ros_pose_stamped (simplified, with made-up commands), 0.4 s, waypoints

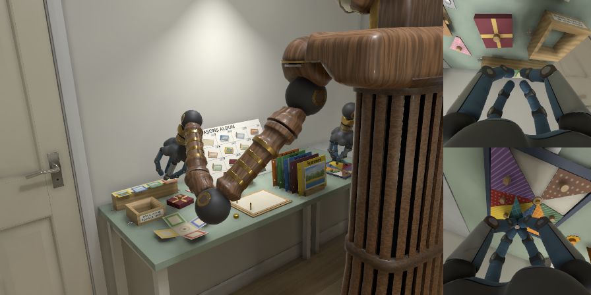R 518 -381 70, 35 -11 -93, 33 94 1, 8, tips 0 -14 179, 14 1 179, 0 14 179, -13 0 179. L 600 540 151, 46 27 -85, -83 46 -31, 24, tips 0 22 179, 22 0 179, 0 -22 179, -21 0 179. Camera -760 1005 646, 85 -46 -27, -49 -87 -5
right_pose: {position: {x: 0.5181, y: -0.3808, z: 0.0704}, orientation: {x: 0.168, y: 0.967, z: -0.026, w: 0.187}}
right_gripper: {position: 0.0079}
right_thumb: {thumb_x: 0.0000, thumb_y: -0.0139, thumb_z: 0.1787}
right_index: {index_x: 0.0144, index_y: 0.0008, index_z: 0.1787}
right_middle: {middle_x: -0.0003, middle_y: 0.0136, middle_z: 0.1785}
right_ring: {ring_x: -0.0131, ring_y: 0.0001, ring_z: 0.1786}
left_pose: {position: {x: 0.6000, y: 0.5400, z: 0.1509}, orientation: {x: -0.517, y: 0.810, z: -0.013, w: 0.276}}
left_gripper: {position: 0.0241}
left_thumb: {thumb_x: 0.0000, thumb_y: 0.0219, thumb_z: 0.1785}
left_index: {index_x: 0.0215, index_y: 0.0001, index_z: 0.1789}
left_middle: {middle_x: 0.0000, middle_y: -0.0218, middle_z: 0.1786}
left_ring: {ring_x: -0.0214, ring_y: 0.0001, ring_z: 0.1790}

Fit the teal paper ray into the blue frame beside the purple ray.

right_pose: {position: {x: 0.4786, y: -0.3861, z: 0.0656}, orientation: {x: -0.024, y: 0.995, z: -0.033, w: 0.089}}
right_gripper: {position: 0.0000}
right_thumb: {thumb_x: 0.0000, thumb_y: 0.0001, thumb_z: 0.1703}
right_index: {index_x: -0.0066, index_y: -0.0012, index_z: 0.1657}
right_middle: {middle_x: 0.0000, middle_y: -0.0062, middle_z: 0.1669}
right_ring: {ring_x: 0.0059, ring_y: -0.0019, ring_z: 0.1666}
left_pose: {position: {x: 0.6002, y: 0.5402, z: 0.1506}, orientation: {x: -0.517, y: 0.810, z: -0.013, w: 0.276}}
left_gripper: {position: 0.0243}
left_thumb: {thumb_x: 0.0000, thumb_y: 0.0222, thumb_z: 0.1793}
left_index: {index_x: 0.0218, index_y: 0.0000, index_z: 0.1791}
left_middle: {middle_x: 0.0000, middle_y: -0.0221, middle_z: 0.1794}
left_ring: {ring_x: -0.0217, ring_y: 0.0000, ring_z: 0.1792}
